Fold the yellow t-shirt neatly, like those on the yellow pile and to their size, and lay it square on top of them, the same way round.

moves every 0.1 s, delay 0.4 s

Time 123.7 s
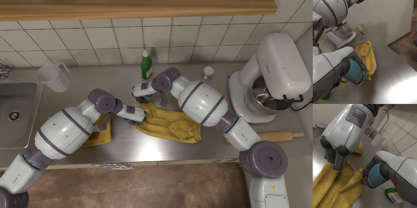C566 R486708344498600501402498520000t520544654i529563655m506563654e596657264 L480708313498600499400498493000t520455654i529434655m505435655e385653229

R519491496500500502500 L520491495500500502500e509491509
R520492496 L520493495499500502500
R522493496500500502500 L520493496
R521493496 L522494496500500501500
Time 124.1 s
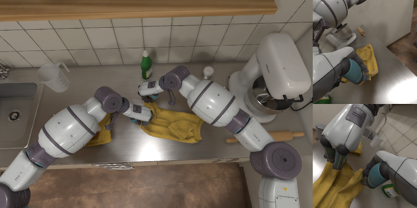C566 R494703343496600501402496520000t520544654i529563655m506563654e605654263 L487703312496600499400496493000t520455654i529434655m505435655e388650232

R521496496500500501500 L521495495500500502500
R520497495500500502500e522500494 L520496495
R517498496e518499495 L517497496500500501500e508492507
R514498497 L513498497
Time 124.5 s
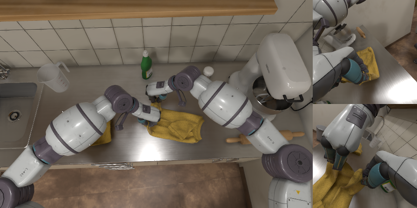C566 R503700341493600502402493520000t520544654i529563655m506563654e615654261 L496700310494600499400494493000t520455654i529434655m505435655e393647236

R509499498 L509499498
R505501499 L504502499
hold
hold
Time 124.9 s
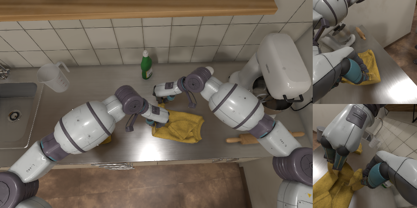C566 R510699339491600502402491520000t520544654i529563655m506563654e623654259 L504698309491600499401491493000t520455654i529434655m505435655e397644240

hold
hold
hold
R501500500 L502500499500500501500
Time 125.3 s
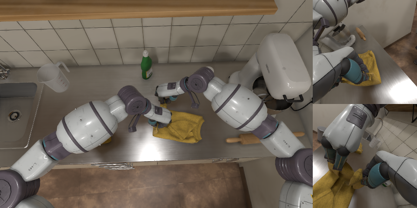C566 R511699339492600502402491520000t520544654i529563655m506563654e624655259 L505699308492600499401492493000t520455654i529434655m505435655e397644240

R503501500500500501500 L503500499
R507501498 L507500498
R511501497 L511501497500500501500
R515501496500500501500 L515501496
R517502495500499502500 L517502496500500501500
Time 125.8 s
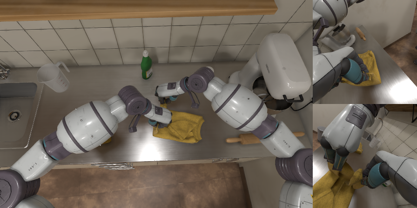C566 R512699339491600502402491520000t520544654i529563655m506563654e625655258 L506699308491600499401491493000t520455654i529434655m505435655e398643241

R519503495e519503492 L519503495500500502500e512492509
R519505495500500501500e518501492 L520504495
R520505496501500502500e520504491 L519505495500500501500
R519506495 L519506495500500502500
